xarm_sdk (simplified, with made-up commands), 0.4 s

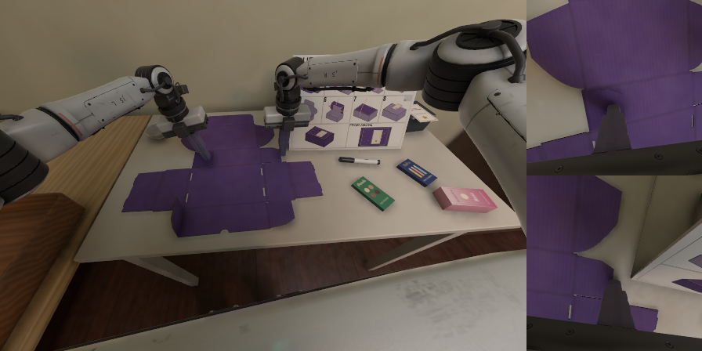R 578 -167 800, 0 0 -100, -9 -100 0, 0. L 605 99 802, -2 -21 -98, -9 -97 21, 0. Base. Camera 143 -14 1239, 61 -12 -78, -19 -98 0
right.set_servo_cartesian([578.1, -167.0, 799.5, 179.8, -0.3, -5.3])
right.set_gripper_position(0)
left.set_servo_cartesian([604.7, 99.4, 802.1, 167.9, -0.1, -5.3])
left.set_gripper_position(0)
base.move(0.0, 0.0, 0.0)

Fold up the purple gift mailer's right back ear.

right.set_servo_cartesian([578.8, -170.9, 789.4, 179.8, -0.2, -5.3])
right.set_gripper_position(3)
left.set_servo_cartesian([605.5, 99.4, 796.1, 168.0, -0.1, -5.2])
base.move(0.0, -0.1, 0.0)
